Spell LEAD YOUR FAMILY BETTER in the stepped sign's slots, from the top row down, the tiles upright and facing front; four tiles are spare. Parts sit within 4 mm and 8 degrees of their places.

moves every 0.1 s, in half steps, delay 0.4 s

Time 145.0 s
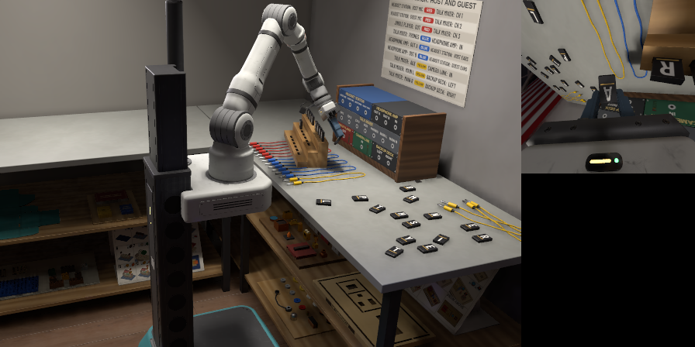C522 R583657755551579466498541591031e517547717

R440468621525490473500
R435480618524490477500
R429492616521488481500
R426508613520488485500
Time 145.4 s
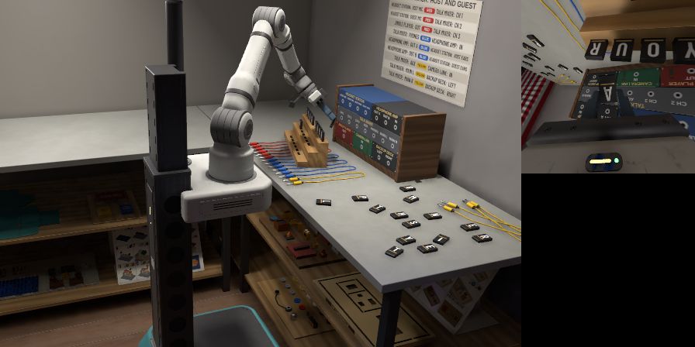C522 R578647781572566478505526596031e508550726

R431528610516486486500
R439548604514484487500
R458570584509486490500
R478580561504490493500
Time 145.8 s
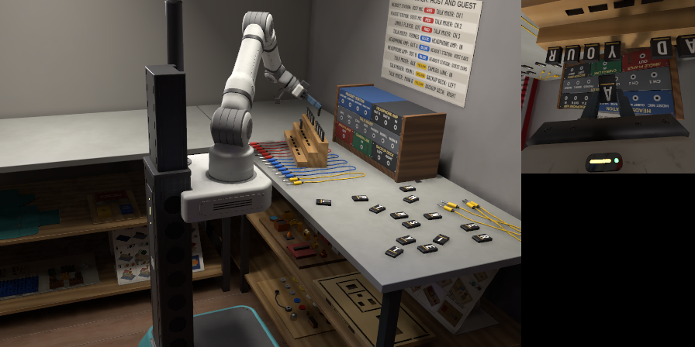C522 R565643805583556494501510600031e499556734

R497576530
R503562511
R504536499
R504516499
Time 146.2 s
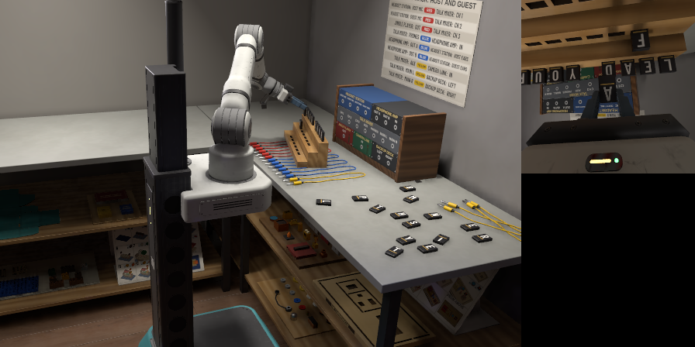C522 R552651825587549506492500600031e492569746

hold
hold
hold
R498510500
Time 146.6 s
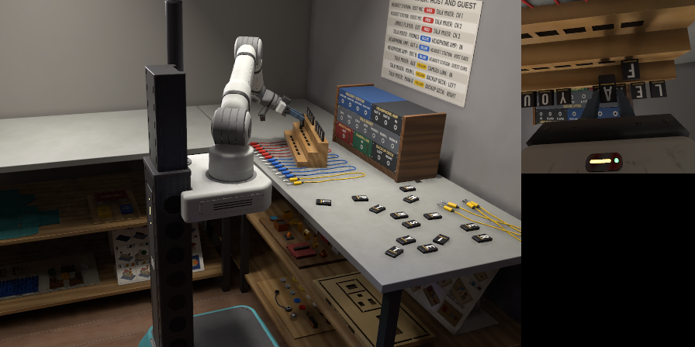C522 R552664829588547508490500600031e492579751

R497520503500498500500
R497526503
R500524502
R500524500
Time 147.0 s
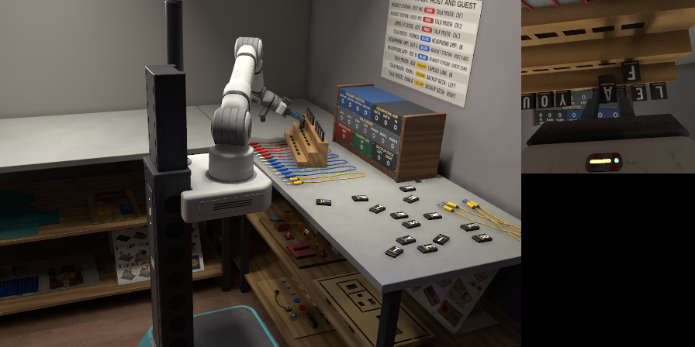C522 R552664829588547508490500600031e492579751

R500524500
R500522500
R500518500
hold
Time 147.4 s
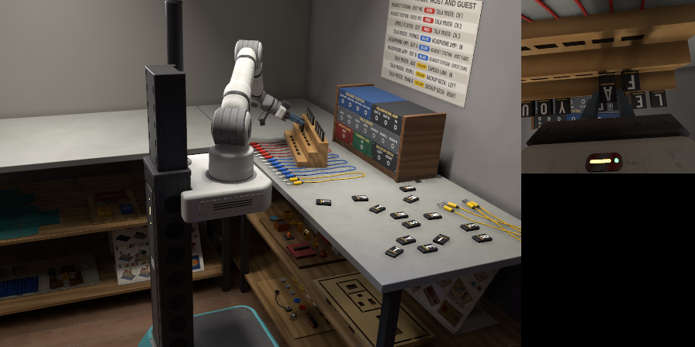C522 R552669830588547509490500599031e492582752

R500504500
R500504500500500500500
hold
hold
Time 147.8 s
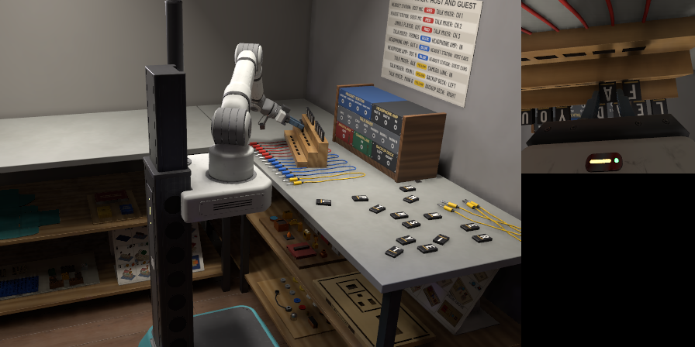C522 R552673830588547509489500599031e492585754

R500504500500500502510
R500504500500500502504
hold
hold
R494492500
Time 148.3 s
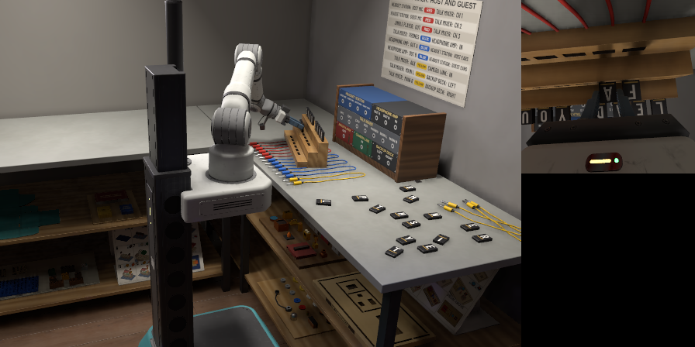C522 R552673830588546509489500599031e492585754

R482476498
R475462494
R478458488499502504500
R496452474496506509500
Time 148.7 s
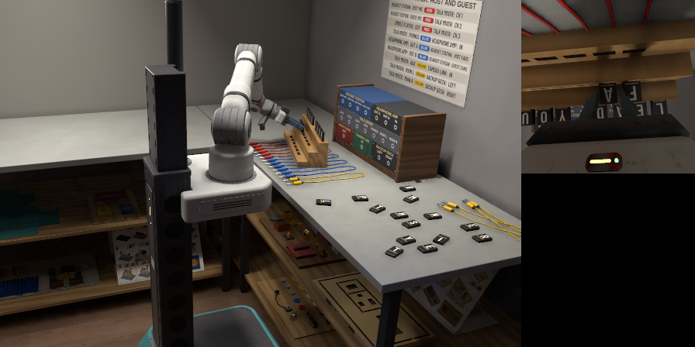C522 R552674830588547509489501599035e492586754

R518438453492510516500
R539430427486514521509
R554430409482516529500
R561444398481514532500
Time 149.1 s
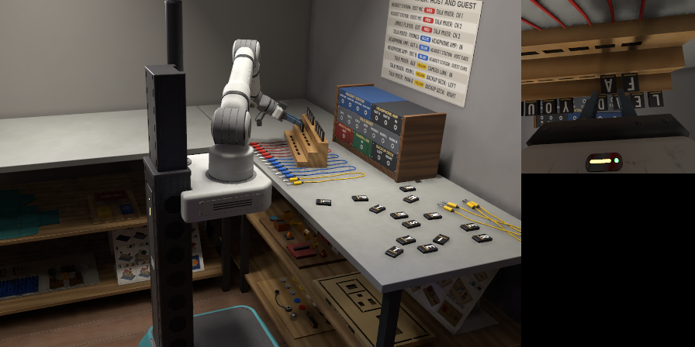C522 R548668829588548509490501599035e490580752

R567458391480510536500
R570472386478508538500
R571486384478506540500
R571498384479502540500
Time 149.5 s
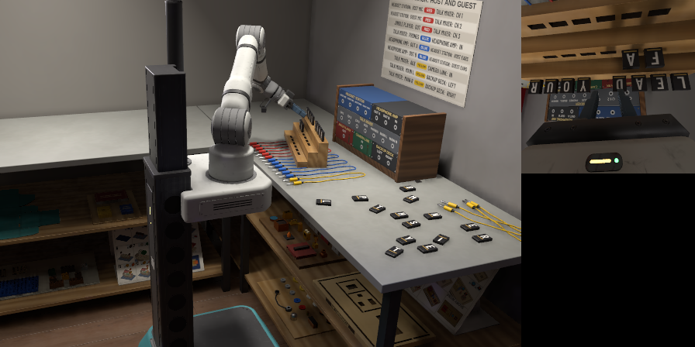C522 R554655816580559497497508600039e495566743

R571508384483500541500
R568514385488500540500
R568520387490498541500
R568520387492496539500
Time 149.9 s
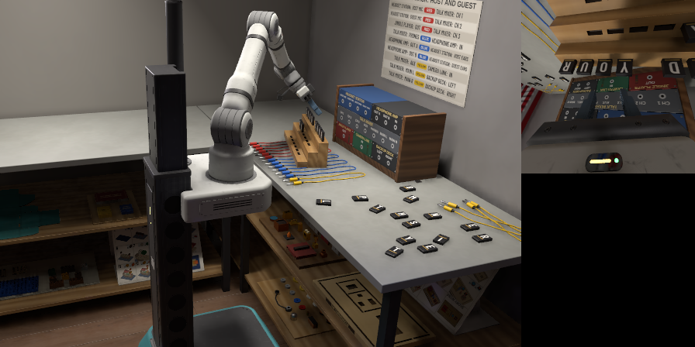C522 R568649794563576483499522598044e506553730

R568522387496496540500
R566522387499496537500
R566522387503494536500
R564522386506492533500
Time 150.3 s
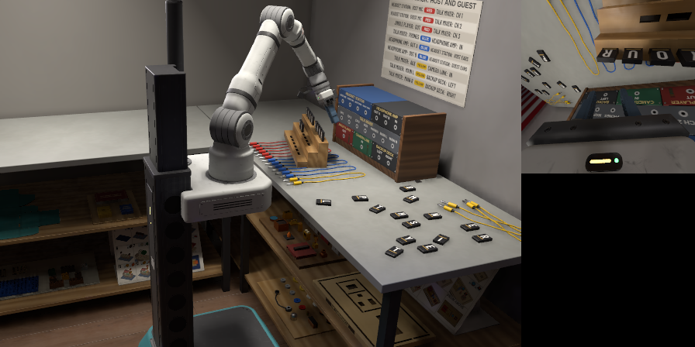C522 R582651771539589476491530595044e517548719

R565522389509490531500
R567524389509488529500
R571526392510488527500
R574528395508486527500
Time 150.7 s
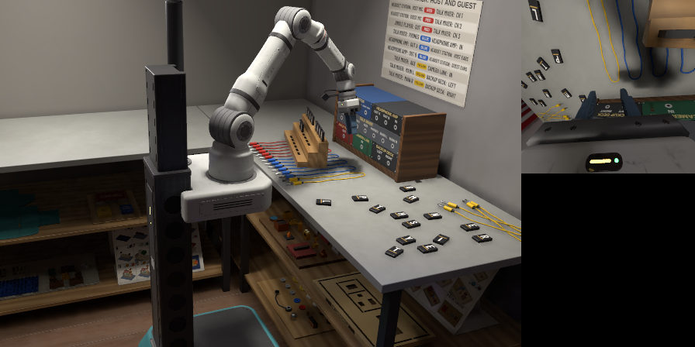C522 R595656748516596475481527594044e530548708

R577534400508484527500
R582540405505480528500
R587548411503476530500
R588554421499470529500
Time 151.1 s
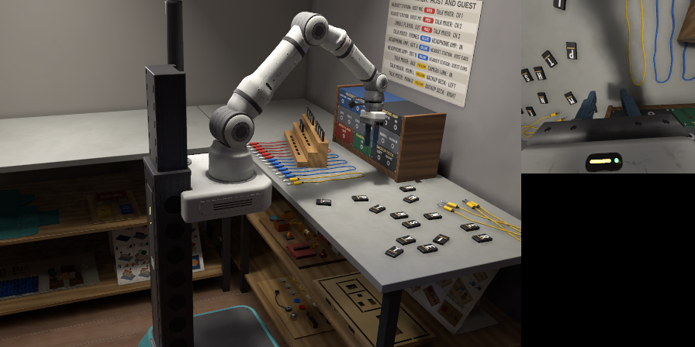C522 R609661726497598482470516594044e543552697

R589560432494466525500
R582560444491468520500
R566560459487472517500
R542554473488480514500
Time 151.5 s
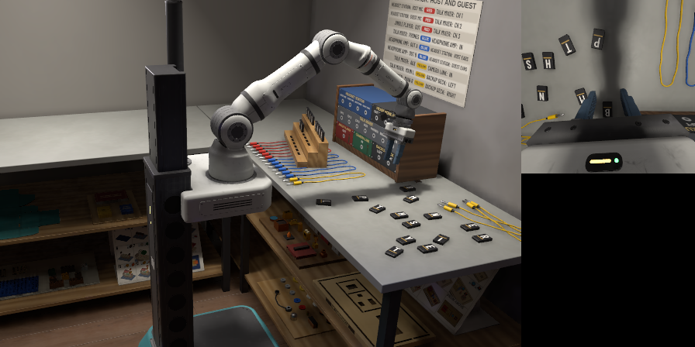C522 R625668707479597484456505589044e560566689

R516548486491488510500
R501534494
R499520498
hold
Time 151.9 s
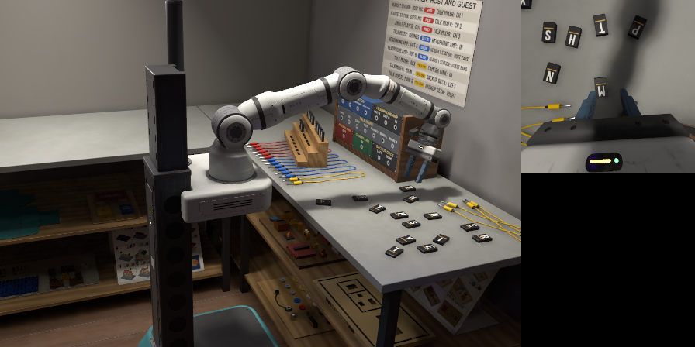C522 R641680695468591474438500578044e575595687

R500502500
hold
hold
hold
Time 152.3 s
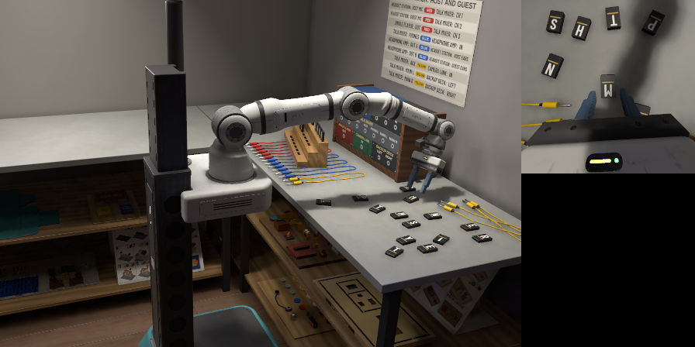C522 R643688693465588469434500575044e578608688

R497516497500506500500
R491532494500512500500
R492538492
R495526495
R498512500
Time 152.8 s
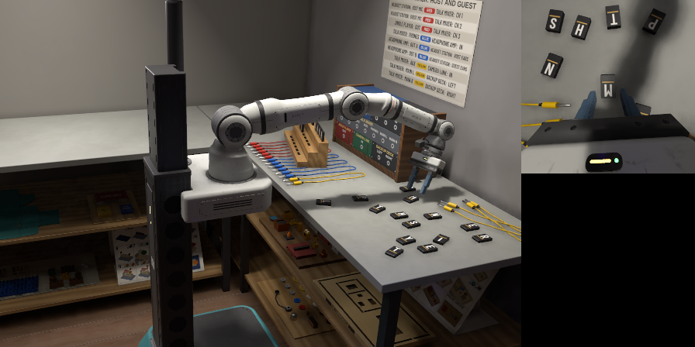C522 R643688693465588469434500575044e578608688

R500504500
R500500500
R500500500500500500478
hold
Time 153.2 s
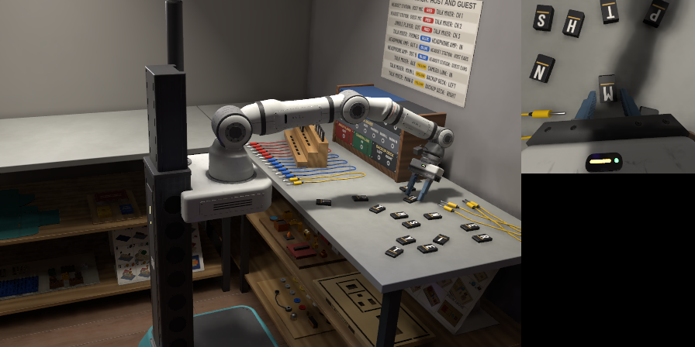C522 R642694691463588471438500578044e579611687

hold
hold
hold
hold
hold
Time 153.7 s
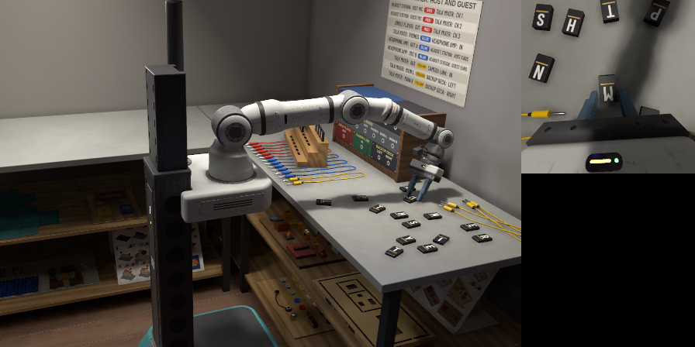C522 R642695691463588471438500578034e579611687

hold
R500480500
R498458501500500498500
R487436509504506491500
R470428521508514484500
R451422539508524475500
R434422556507532471500
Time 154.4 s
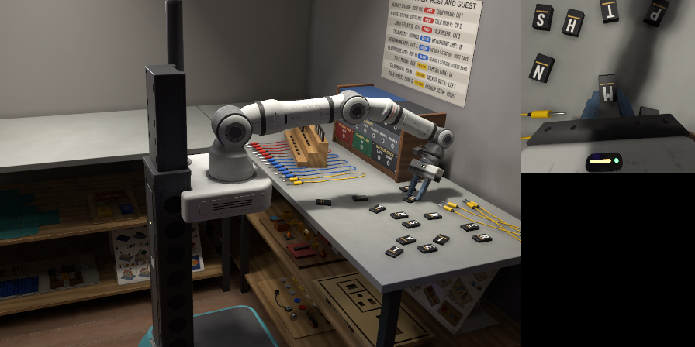C522 R642694692463588471438500578031e578610687

R425426570502534468500
R421432577500532467500
R423440586494528466500
R425446590492526467500
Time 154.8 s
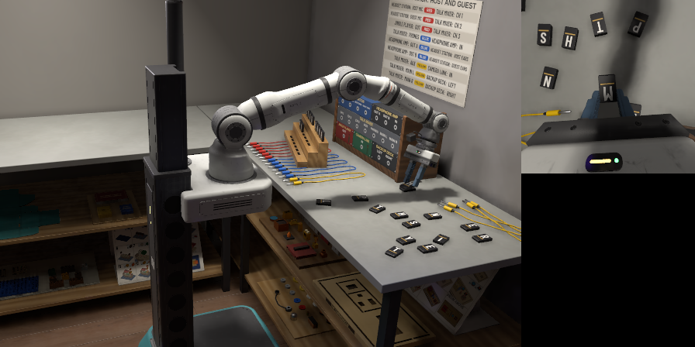C522 R637681695471593477445503583031e572587687

R428454597489522468500
R431462600487516470500
R435466603485512469500
R436468606485510469500
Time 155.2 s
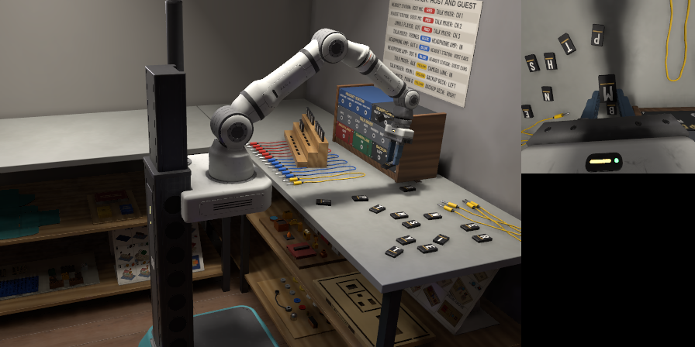C522 R622667710489598482466513593031e555560691

R438468608488508466500
R439468608490504465500
R439468610495502464500
R439468610499500463500
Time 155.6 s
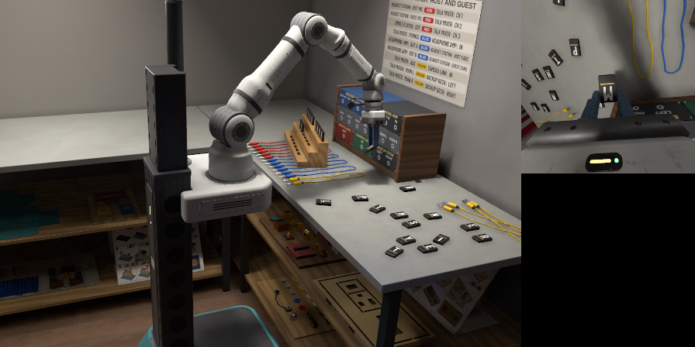C522 R608659730509596474482527594031e539551701

R435470609502498461500
R432470606504496462500
R429474608507494463500
R427474607512492462500
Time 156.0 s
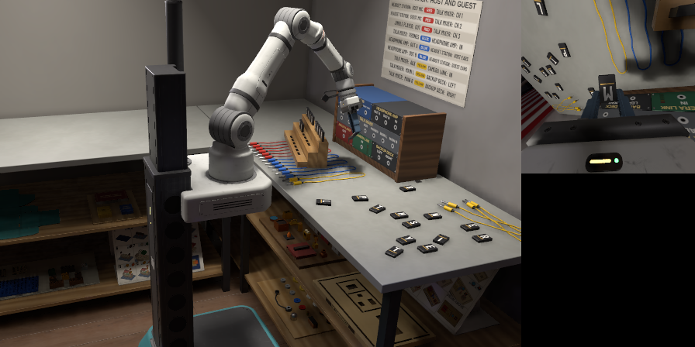C522 R596652752530589467493537593031e527549713

R424478605514492460500
R420482604517490459500
R420492605521490458500
R420504605525488459500
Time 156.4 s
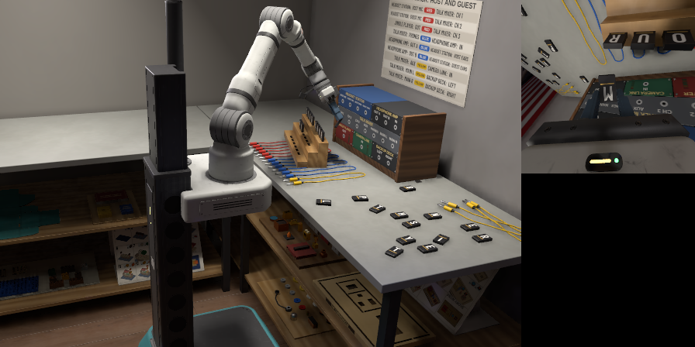C522 R583646774554579470500535594031e514550722

R424526603527484466500
R434548599530482472500
R457570580527482482500
R477584558521486491500
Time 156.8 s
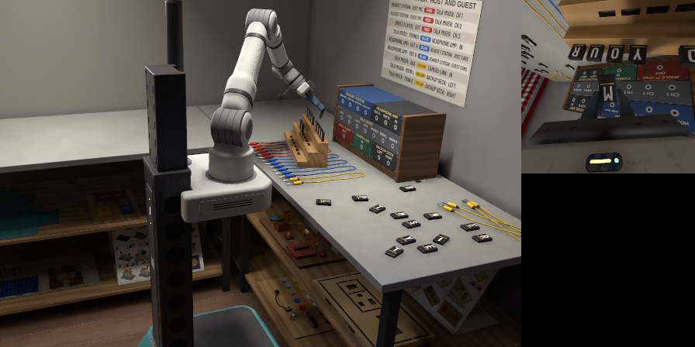C522 R567643795575563483502524597031e501553731

R497580528511492497500
R506564510
R506538501502498500500
R502518499
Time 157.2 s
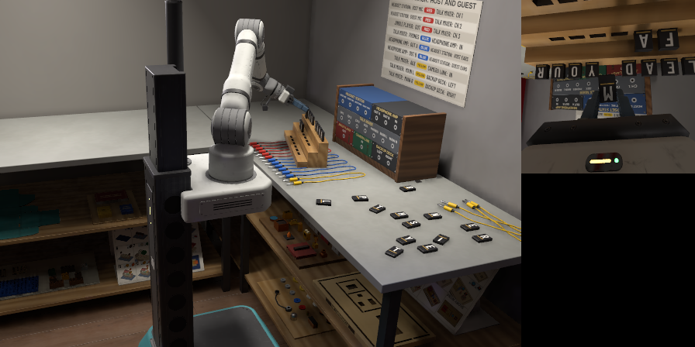C522 R553651815587549503494505600031e492563742

hold
hold
hold
R500506502498500501500
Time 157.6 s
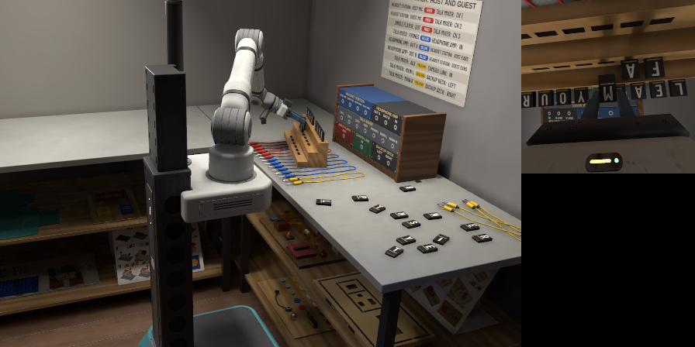C522 R553664818588547508490500600031e493572747

R498514501
R498520501
R500522500
R500524500
R500526500
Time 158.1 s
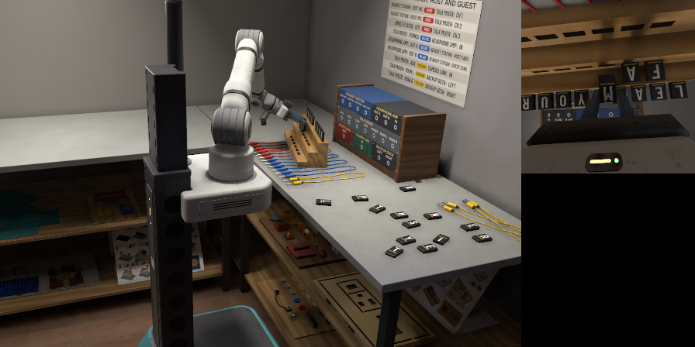C522 R553665818588548509490500600031e493572747

R500522500
R499518498
R500510500
hold
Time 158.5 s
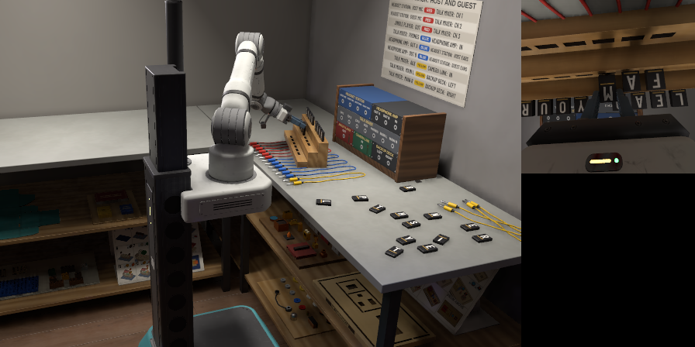C522 R553669819587548508490501600031e493575749

R500502500
hold
hold
R500502500500500502510
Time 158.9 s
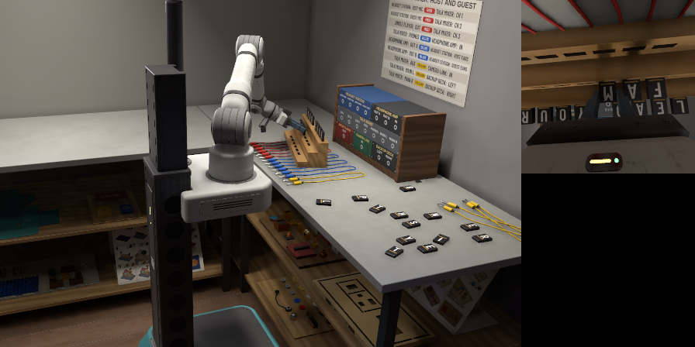C522 R553673819588548509490501599031e493577750

R500502500500500502504
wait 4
R492492500
R480476499
R472460495
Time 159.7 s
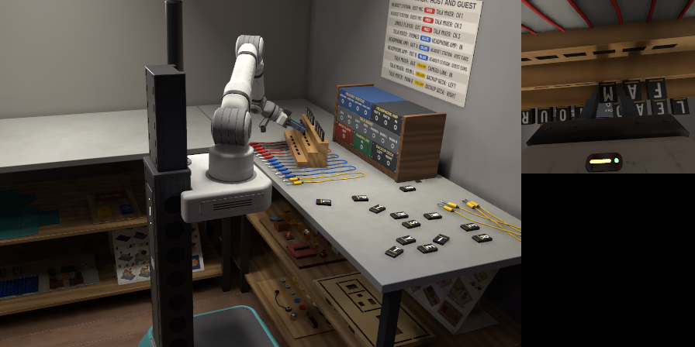C522 R553673818587548508490501600039e493577750

R476454488504504501500
R497448472507512504500
R523438448514524510500
R548432424517534513509
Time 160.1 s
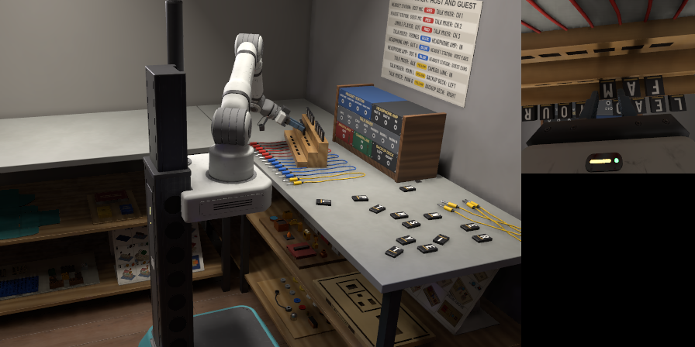C522 R551670818587548508490501599035e492576749

R563438405519540515500
R572452394514544518500
R574466389511544521500
R575482385509542523500
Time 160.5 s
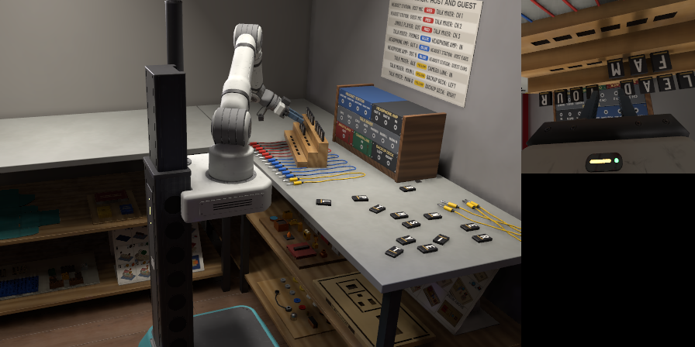C522 R551659811586551502501494600035e492567744

R571494382508542525500
R570504379506540524500
R567510381508540527500
R563516380508540527500
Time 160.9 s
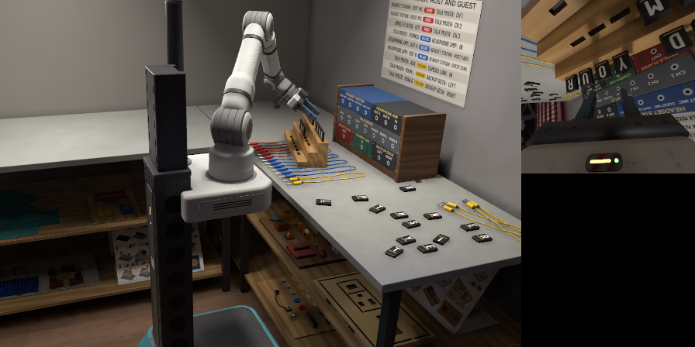C522 R566650790576563484531486594044e500554733

R562518379512540528500
R557522380512540526500
R555522380514540524500
R553524381515540522500
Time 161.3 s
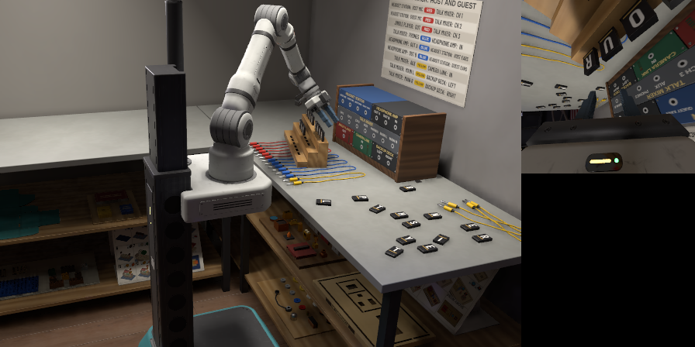C522 R580651766557576469558489581044e511548722

R551524379517540521500
R549526380520540519500
R549526380520540518500
R548526382521540516500
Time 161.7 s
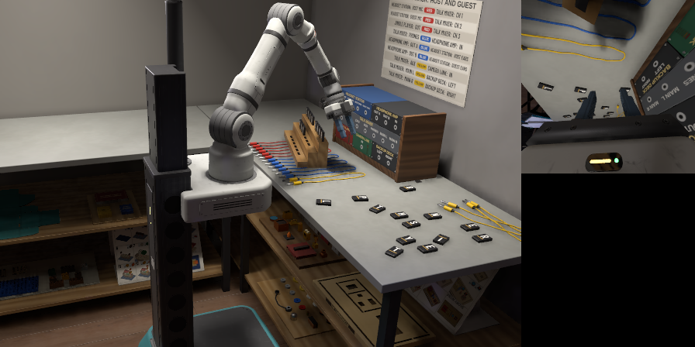C522 R591656742533587464579495561044e523546711

R548528382523538514500
R550526383524538512500
R549526380522536510500
R549526380523536506500
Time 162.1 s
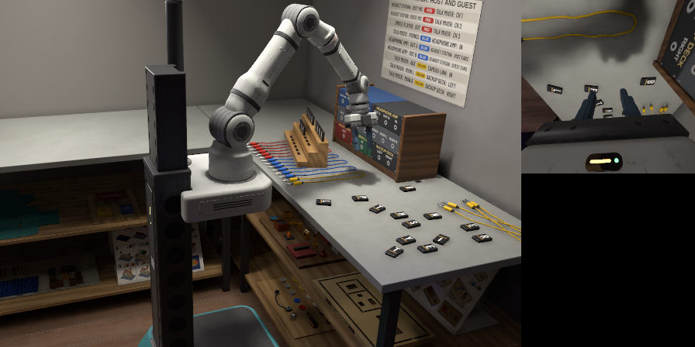C522 R601661718512595470593500537044e534545698

R546526382524534504500
R547524380525534500500
R547526380523534498500
R547524380524534496500
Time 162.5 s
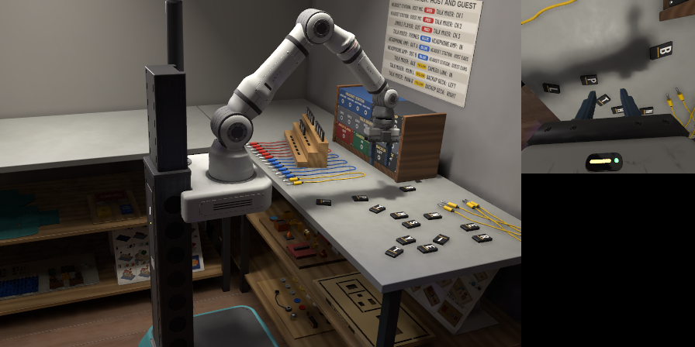C522 R611667695497599484599504512044e544547684

R547524380524534494500
R547524378525534492500
R546526377523534489500
R546524377522534487500
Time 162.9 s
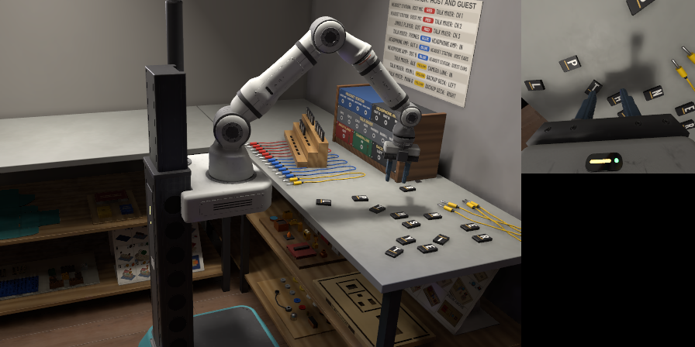C522 R620672671495600503599505488044e552551668

R546524377522536485500
R546524377523538483500
R545524379523538481500
R539522394521534483500
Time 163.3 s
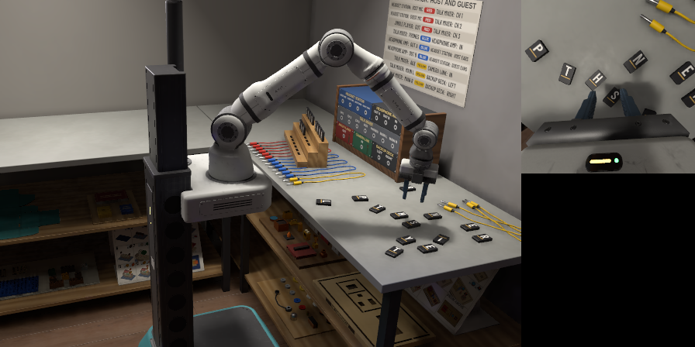C522 R630677647504598520594503466044e558558650

R529520419516526486500
R519520451511518488500
R511524480
R505522497
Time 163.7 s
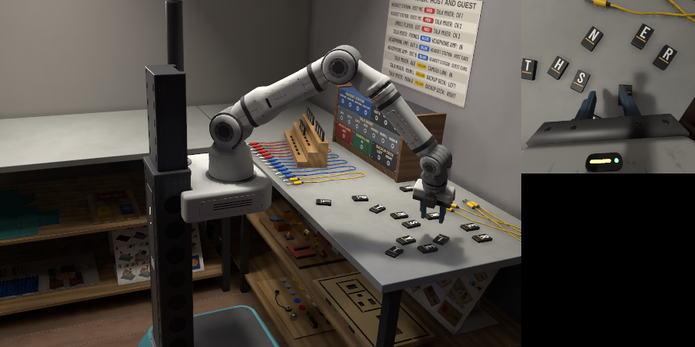C522 R639682622521592532582501443044e560566632

R503516503
R501506502
hold
hold
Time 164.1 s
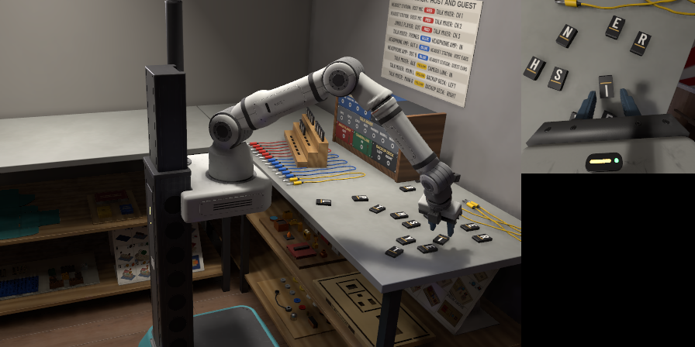C522 R642686614530588536576500435044e561573624

R499518506
R499534512
R499540512500498500500
R502530507
hold
